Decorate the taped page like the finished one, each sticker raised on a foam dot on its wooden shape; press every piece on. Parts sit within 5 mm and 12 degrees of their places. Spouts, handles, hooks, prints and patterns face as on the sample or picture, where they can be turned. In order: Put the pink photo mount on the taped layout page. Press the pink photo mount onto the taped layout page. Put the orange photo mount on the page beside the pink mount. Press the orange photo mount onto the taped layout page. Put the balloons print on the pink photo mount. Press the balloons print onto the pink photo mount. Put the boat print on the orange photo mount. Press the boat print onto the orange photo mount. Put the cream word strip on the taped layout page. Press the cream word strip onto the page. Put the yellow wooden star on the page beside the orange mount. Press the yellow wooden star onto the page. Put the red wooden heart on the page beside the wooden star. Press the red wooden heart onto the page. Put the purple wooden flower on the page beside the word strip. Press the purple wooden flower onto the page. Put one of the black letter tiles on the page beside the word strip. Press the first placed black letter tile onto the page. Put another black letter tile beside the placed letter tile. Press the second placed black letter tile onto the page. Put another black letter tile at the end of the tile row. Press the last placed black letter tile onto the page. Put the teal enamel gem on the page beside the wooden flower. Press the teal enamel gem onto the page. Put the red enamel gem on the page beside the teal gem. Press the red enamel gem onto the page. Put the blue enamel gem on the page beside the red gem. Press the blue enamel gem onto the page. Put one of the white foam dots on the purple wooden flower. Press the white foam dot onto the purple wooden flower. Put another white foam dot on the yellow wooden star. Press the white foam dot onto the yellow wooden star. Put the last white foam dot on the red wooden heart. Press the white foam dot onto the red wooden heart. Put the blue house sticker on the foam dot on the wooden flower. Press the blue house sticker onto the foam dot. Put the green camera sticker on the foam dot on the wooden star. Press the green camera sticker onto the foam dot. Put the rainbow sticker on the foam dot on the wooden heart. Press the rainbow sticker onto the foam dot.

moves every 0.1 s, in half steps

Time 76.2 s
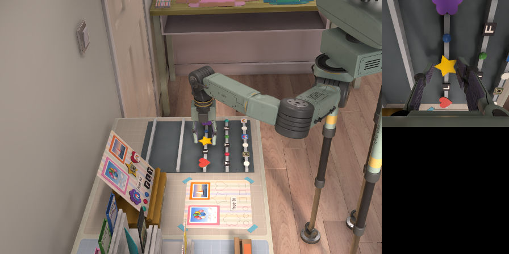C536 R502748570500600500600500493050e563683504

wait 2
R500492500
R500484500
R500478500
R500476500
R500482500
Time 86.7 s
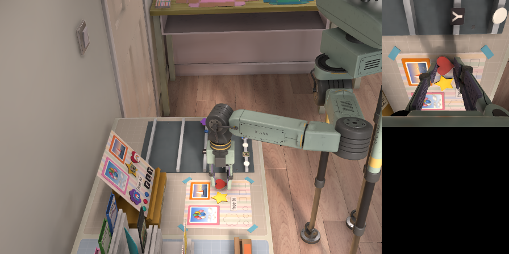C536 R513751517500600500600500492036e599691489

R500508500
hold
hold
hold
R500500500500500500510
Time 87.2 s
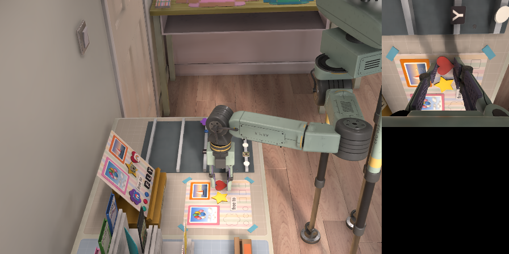C536 R513752517500600500600500492036e599691489

R500500500500500500505
hold
hold
R500494500
R500486500
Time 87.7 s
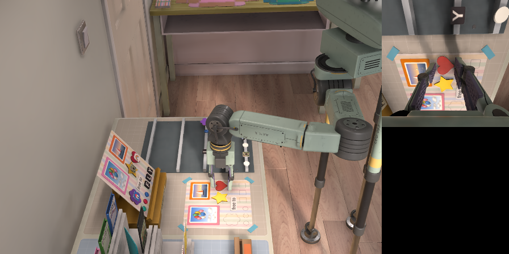C536 R513751517500600500600500492041e599691489

R514482498499500493500
R543486498499500479500
R547494500499500478500
R527504499500500487500
R506514501
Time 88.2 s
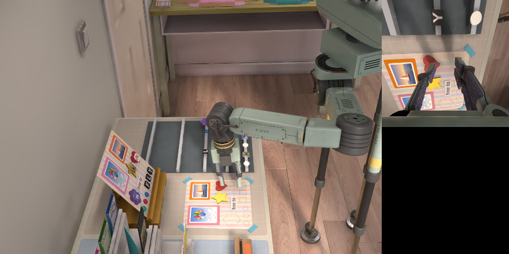C536 R520750516512599499599488492041e600688490

R497520501
R498516499
R500512500
hold
hold
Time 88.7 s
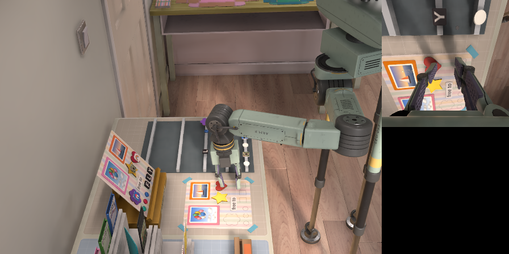C536 R520751516511599499599489492041e599689489

hold
R503500499
R500488500500500500500
R499478502501500512500
R500470509501500522516
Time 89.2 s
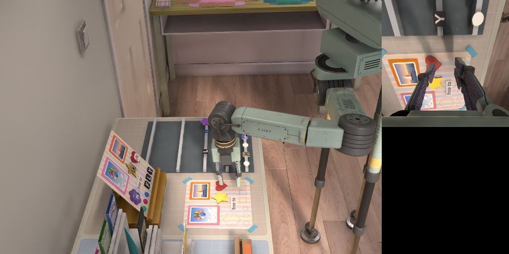C536 R520747517503600500600497492042e604688489

R498466528500504518500
R492464551501510507500
R484472576500514500500
R481484593501516498500
R478490604501518498500
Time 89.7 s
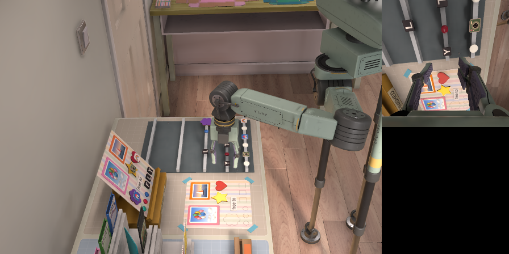C536 R516741535500600500598500481057e597685491

R478494604500518500500
R480498603502518501500
R480498605502518501500
R480500605500518500500
R480502605500518500500
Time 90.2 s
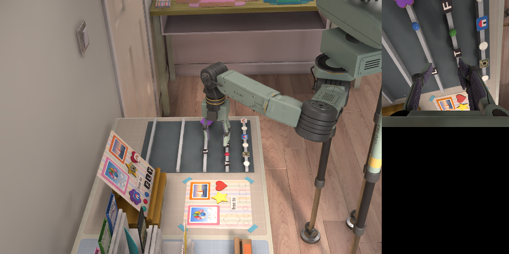C536 R511740563500600499594500465057e576681498

R479502603502518501500
R478502604502518501500
R479504601502518501500
R482506595502518501500
R483508583500516500500
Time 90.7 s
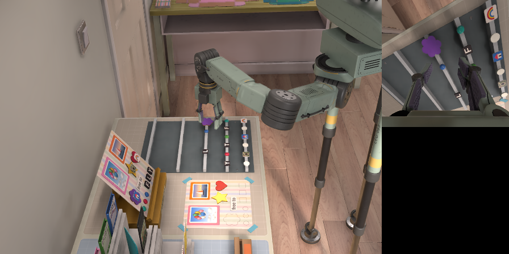C536 R506742590500600500586500450057e555680511

R485510570500512500500
R491512549502508501500
R493514534502506501500
R497508516
hold
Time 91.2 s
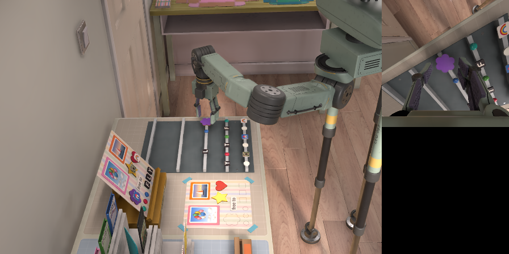C536 R504744600500600500583500445057e546681520

R500500500
hold
R500502500
R500512500
R500522500
R500522500
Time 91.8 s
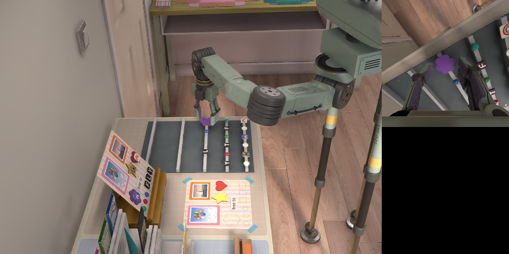C536 R504747600500600500583500445057e546683519

R500512500
R500504500
R500502500
R500502500500500500483
R500500500
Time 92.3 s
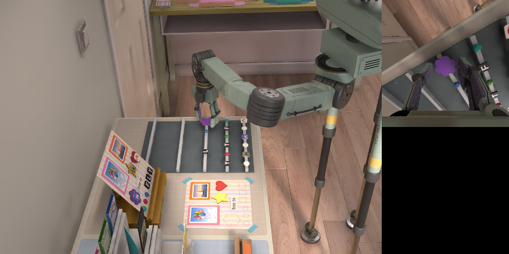C536 R504748600500600500583500445057e546683519

hold
hold
hold
hold
hold
R500492500
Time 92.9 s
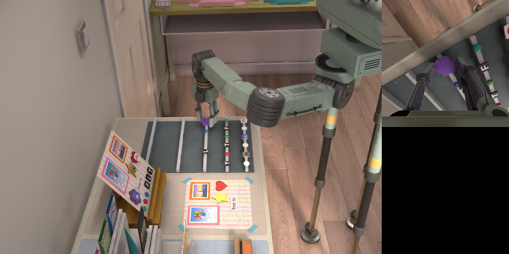C536 R504748600500600500583500445045e546683519

R500484500
R500476500
R500476500
R500484500
hold
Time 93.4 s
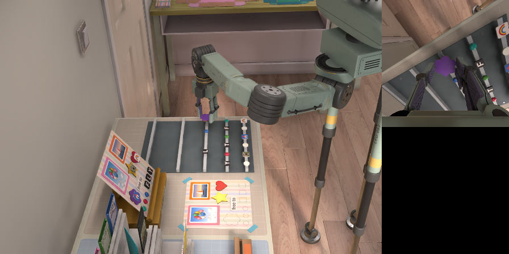C536 R504743600500600500583500445045e546681519

hold
hold
R500494485
R504490467
R508488444
R510490427
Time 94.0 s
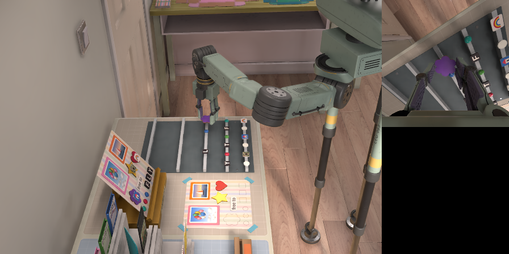C536 R505742593500600500583500445045e551681515

R511492410
R513494400
R515496392
R514496394
R514496394
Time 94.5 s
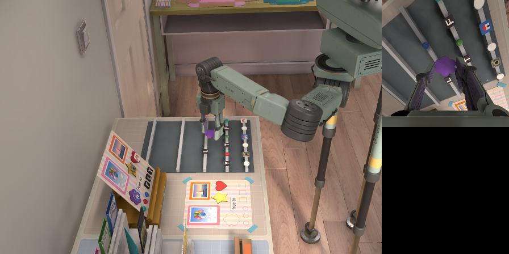C536 R508740567500600501583501445045e570683500

R515498392
R513498396
R511498395
R514500394
R514502394
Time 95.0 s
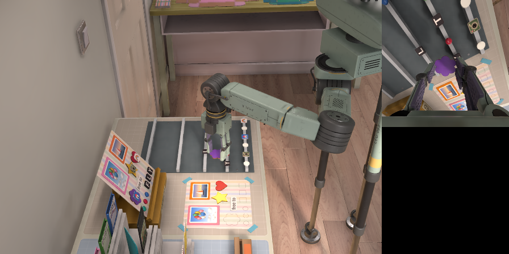C536 R512739535500600501583500445045e592688491

R514502394
R513502396
R514502394
R514504394
R513506396
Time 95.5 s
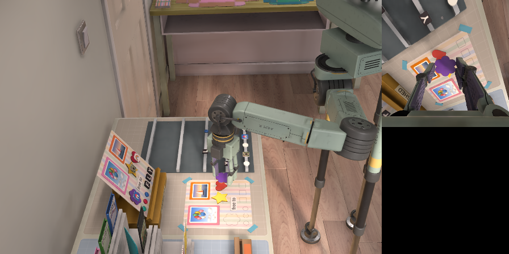C536 R515740510500600501583501445045e602691489

R514506394
R513510400
R512516413
R509526429
R506534450
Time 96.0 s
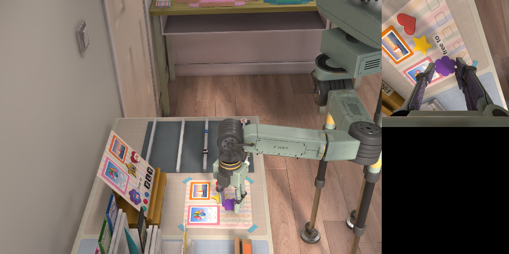C536 R518744485500600501583500445045e608695488

R503534470
R501528487
R500522496
R500516500
R499510502
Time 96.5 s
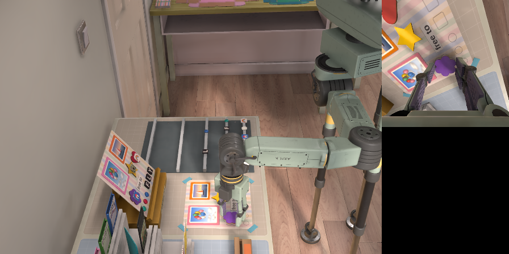C536 R519751481500600500583500445045e608698487

R500508500
hold
hold
hold
R500500500500500500510
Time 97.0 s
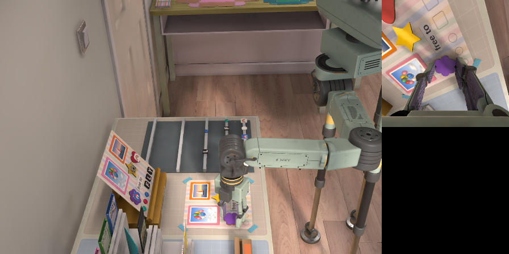C536 R519752481500600500583500445045e608699487

R500500500500500500507
hold
hold
R499496502
R499488502
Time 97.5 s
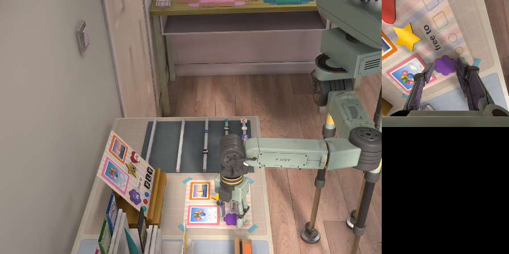C536 R518751481500600500583500445052e608699487

R513484491496500494500
R540484472490500484500
R545492470489500482500
R525504483
R506514496497500496500
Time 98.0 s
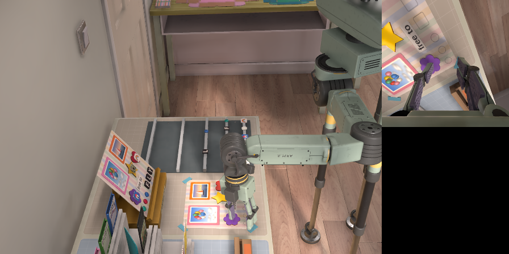C536 R525750476510599494583489445052e609694488

R500520500
R499516502
hold
R500512500
hold
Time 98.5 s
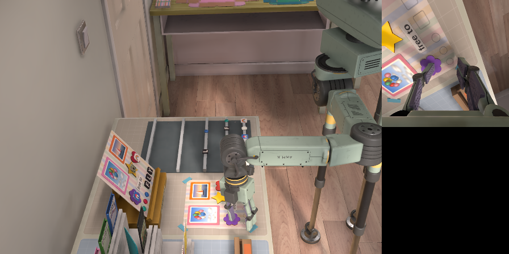C536 R525751477509599494583489445052e609695487

hold
R501500498
R500488500501500498500
R501478503507498510500
R502470510511498518480
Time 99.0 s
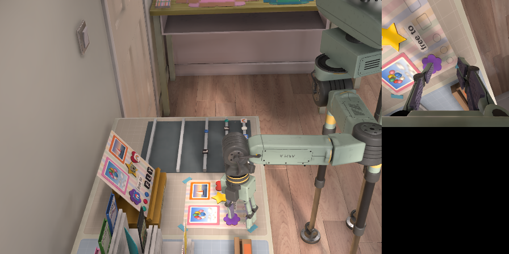C536 R525748477505600497584495446052e611695487

R503464528508496515500
R498462552504494506500
R496470580502490501500
R496482599500486500500
R496490608500484500500
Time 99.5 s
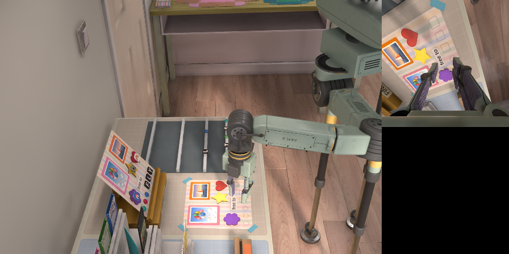C536 R525741496499600499588500453032e615692488

R496494608501486498500
R496496608503486499500
R495496610502486501500
R494498612502484501500
R495500610503484499500
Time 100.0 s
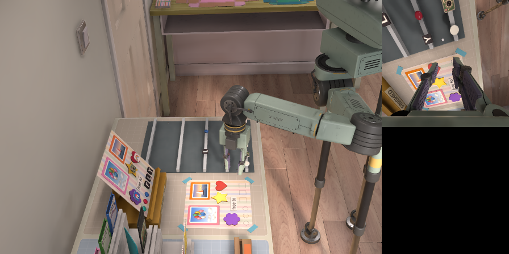C536 R524740525500600500594500466032e608688489

R496500613503486499500
R497500611500486500500
R496502608500486500500
R495502610503484499500
R494504608503484499500e428468526
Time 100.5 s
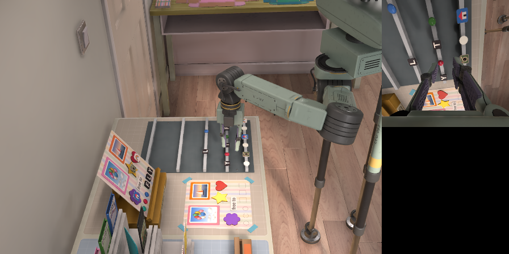C536 R523740555500600500598500479032e592681493

R495504610502486501500e421474532
R496506608502486501500e412506527
R496506604502486501500e410514531
R495508590502488501500
R497510572500490500500
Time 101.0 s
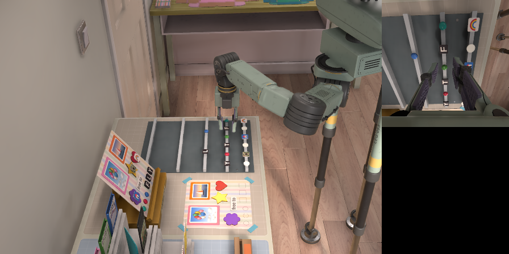C536 R522742581500600500600500491032e569678502

R498512552502492501500
R498512537
R499508517
R500502504500500500500
hold
hold
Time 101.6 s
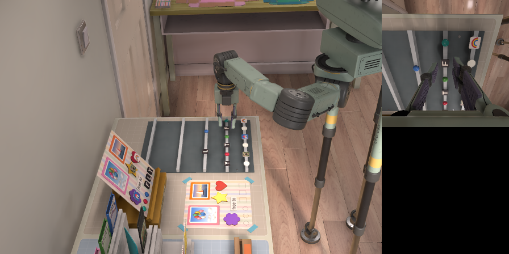C536 R522744587500600500600500494032e563677507

R500512500
R500524500
R498524499
R500514500
R500506500
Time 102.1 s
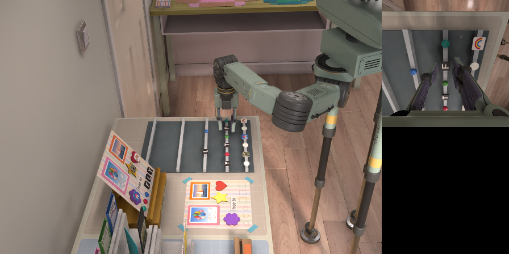C536 R522748588500600500600500494032e562679507

hold
hold
R500500500500500500484
hold
hold
hold
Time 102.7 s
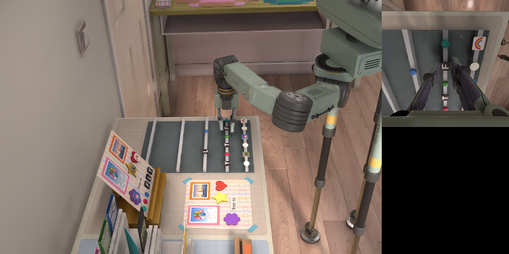C536 R522748587500600500600500494021e562679507

hold
hold
R500498500500500500495
R500492500
R500484500
R500478500
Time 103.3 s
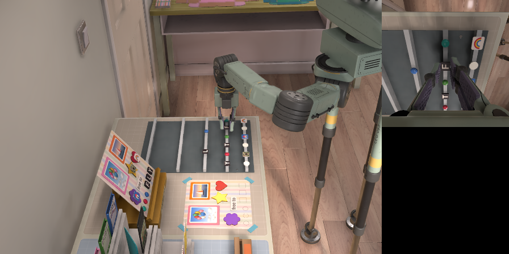C536 R522746587500600500600500494021e562678507

R500476500
R500484500
hold
hold
R500500500
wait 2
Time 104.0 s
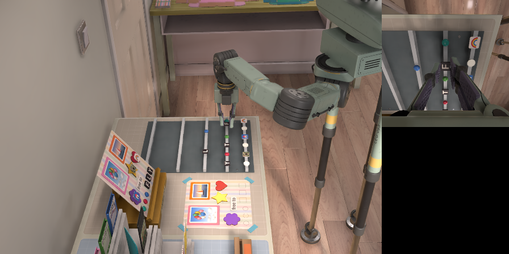C536 R522743587500600500600500494021e563677507

R501496483
R503492466
R507490443
R506492426
R508494407
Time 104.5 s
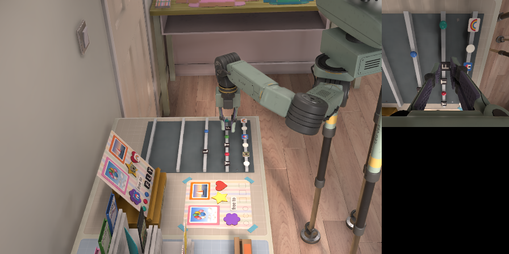C536 R523741574500600500600500494021e577680498

R509494396
R509496391
R509498391
R509498391
R509498391
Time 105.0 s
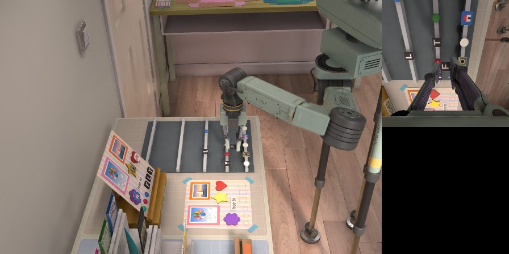C536 R525740548499600501600501494021e596685491

R509502391
R509504391
R510504390
R511504392
R508508398
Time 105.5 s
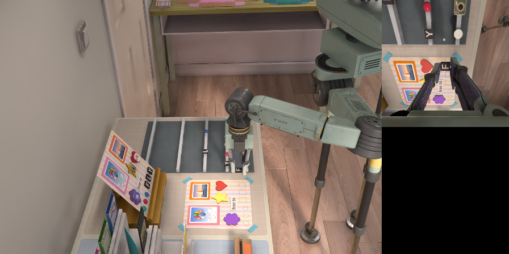C536 R527741519500600501600500494021e612691488

R508516407
R506526426
R503532446
R501532470
R500528487
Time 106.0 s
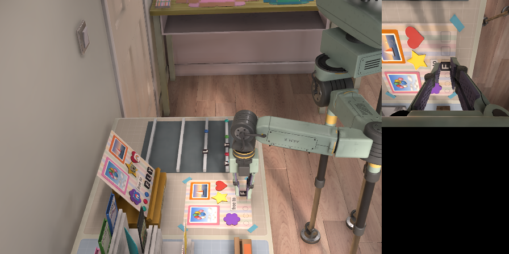C536 R529748501500600500600500494021e618696488

R500522496
R500516500
R500510500
R500508500
hold
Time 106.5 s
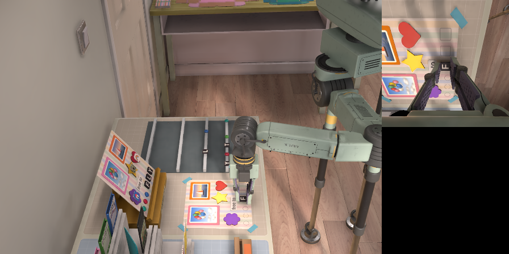C536 R529752500500600500600500494021e618698487

hold
hold
R499500502500500500510
R499500502500500500506
hold
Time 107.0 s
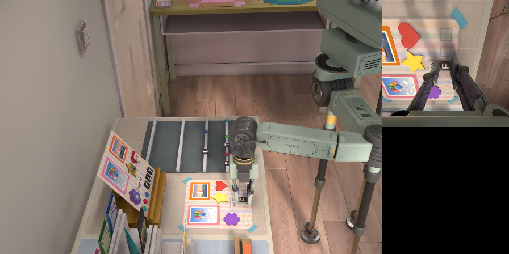C536 R529752500500600500600500494026e618698487

hold
R500496500
R500486500
R512482499502500492500
R529486498500500480500
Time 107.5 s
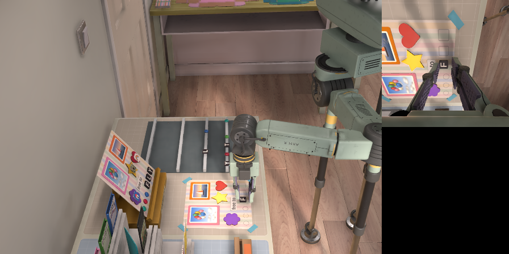C536 R530749500504600500600496494027e618696488

R532496497499500478500
R518506500
R504514500
R500518500
R498514499498500499500
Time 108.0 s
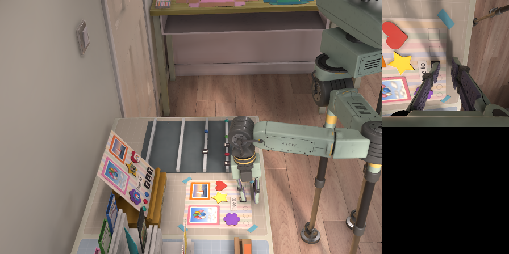C536 R534751500511599499599489494026e616694488

R500510500
hold
hold
R500500500
R500490500502500501500
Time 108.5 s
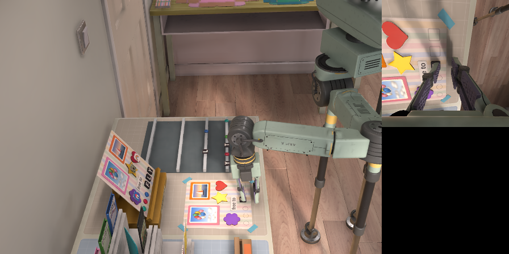C536 R534751500511599499599489494026e616694488

R499478502501500512500
R498468508501500522505
R488464525500500518500
R474464545
R456472570
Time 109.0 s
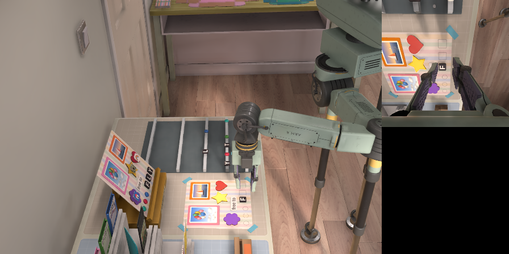C536 R530742507500600500600500494032e619693488

R448482588
R444492597
R443496595
R444500595
R444500597
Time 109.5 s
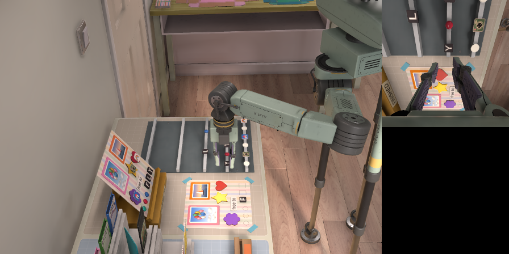C536 R515741533501600500600499494032e597687490

R445502594
R449506586502498501500
R456508576
R462508562
R473510545
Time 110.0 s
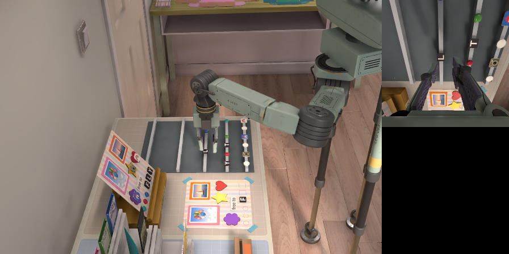C536 R503742553501600500600499495032e575685497

R481512531
R491508515
R497504505
hold
hold
R500512500500502500500
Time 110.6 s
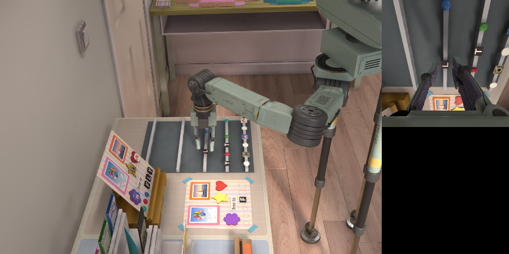C536 R501744556500600500600500495032e571686499

R500524500
R500524500500502500500
R500514500
R500506500
hold
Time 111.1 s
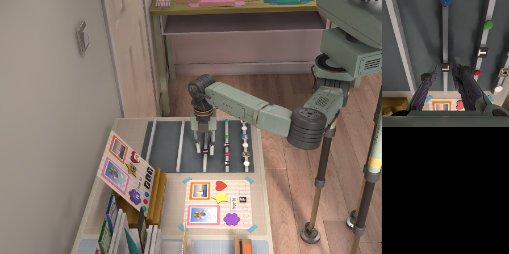C536 R501748556500600500600500493032e571688498

hold
R500500500500500500484
hold
hold
hold
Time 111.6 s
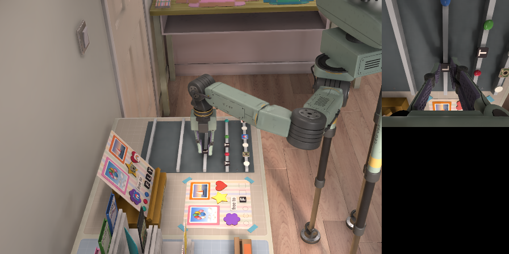C536 R501748556500600500600500493021e571688498

R500500500
hold
R500498500
R500492500
R500484500
R500478500
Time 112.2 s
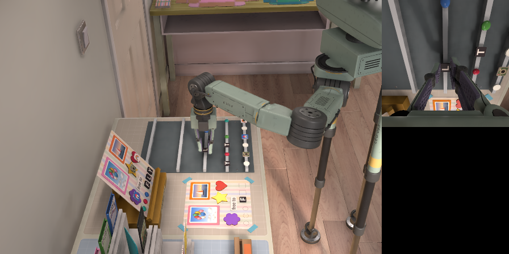C536 R501746556500600500600500493021e571687498

R500476500
R500484500
hold
hold
hold
R506494487
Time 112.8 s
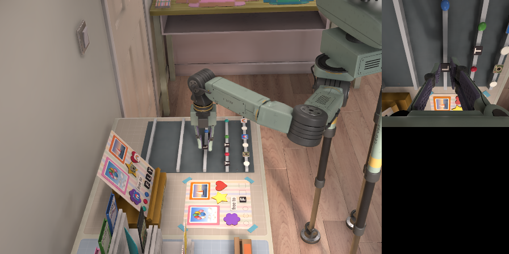C536 R502743556500600500600500493021e571686499

R514490474
R527490457
R534494445
R541496431
R545496422
